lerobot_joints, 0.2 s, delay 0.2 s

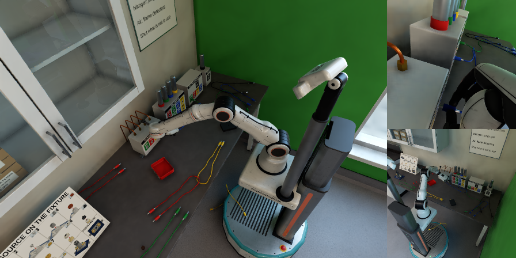R joints -21 46 77 -69 79 124, 763 92 889, 35 -4 -93, -9 -100 0, 0, tips 23 53 155, 26 80 156, 9 65 87, -14 62 77, -32 61 70. Torso joints 508. Base. Camera -9 833 2049, 39 -55 -73, -86 -51 -7
{"j1.pos": -21.2, "j2.pos": 46.1, "j3.pos": 76.6, "j4.pos": -69.0, "j5.pos": 79.3, "j6.pos": 123.8, "grip.pos": 0, "thumb_x.pos": 23.2, "thumb_y.pos": 52.8, "thumb_z.pos": 154.8, "index_x.pos": 25.8, "index_y.pos": 80.3, "index_z.pos": 156.2, "middle_x.pos": 9.3, "middle_y.pos": 64.5, "middle_z.pos": 86.8, "ring_x.pos": -14.4, "ring_y.pos": 61.9, "ring_z.pos": 77.2, "little_x.pos": -32.2, "little_y.pos": 60.6, "little_z.pos": 70.3, "t1.pos": 507.9, "forward.pos": 0.0, "left.pos": 0.0, "turn_left.pos": 0.0}

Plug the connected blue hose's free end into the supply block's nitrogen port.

{"j1.pos": -21.0, "j2.pos": 47.0, "j3.pos": 75.1, "j4.pos": -69.0, "j5.pos": 79.7, "j6.pos": 123.1, "grip.pos": 0, "thumb_x.pos": 31.2, "thumb_y.pos": 86.4, "thumb_z.pos": 133.3, "index_x.pos": 33.2, "index_y.pos": 49.4, "index_z.pos": 133.2, "middle_x.pos": 9.3, "middle_y.pos": 64.3, "middle_z.pos": 87.8, "ring_x.pos": -14.4, "ring_y.pos": 61.2, "ring_z.pos": 79.0, "little_x.pos": -31.4, "little_y.pos": 59.7, "little_z.pos": 71.5, "t1.pos": 507.8, "forward.pos": 0.1, "left.pos": 0.0, "turn_left.pos": 0.0}
